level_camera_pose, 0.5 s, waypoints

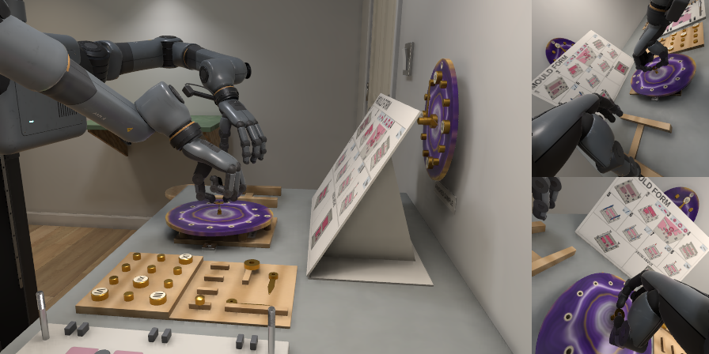R -88 265 827, 0 100 -1, 99 -1 -11, 7, tips 17 27 108, 25 56 109, 6 44 68, -13 41 61. L -71 212 1062, -1 100 0, -68 0 74, 82, tips 17 3 124, 28 -96 124, 6 -96 125, -17 -96 121. Base. Camera 313, 0 25 97, 100 0 0
R478566457500600499599499489007t500500500i500500500m500500500r500500500 L482553515499600500432500574082t500500500i500500500m500500500r500500500 B500500500

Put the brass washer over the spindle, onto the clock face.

R478571457500600499599500489004t500502499i500497498 Lt500499500
